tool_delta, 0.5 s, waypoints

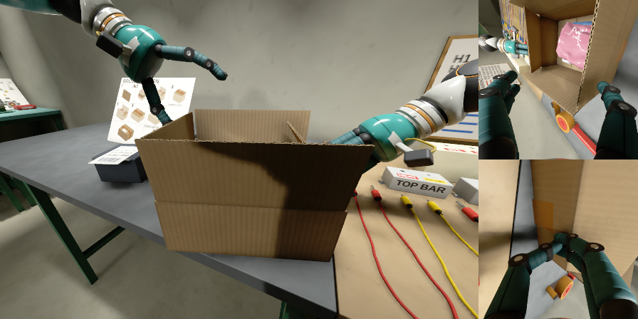R 170 170 295, -71 69 15, -70 -71 -5, 0, tips 0 -3 141, 12 1 144, -12 1 145. L -83 40 330, 73 68 -6, -68 73 6, 124, tips 0 71 145, 12 -70 146, -12 -69 147. Base. Head 2 25. Camera 259, 0 43 90, 100 0 0

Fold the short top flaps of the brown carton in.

R500502502t500495502i500505502m500503502 L500475537496500500499t500500501i500500500m500500500 B500500500
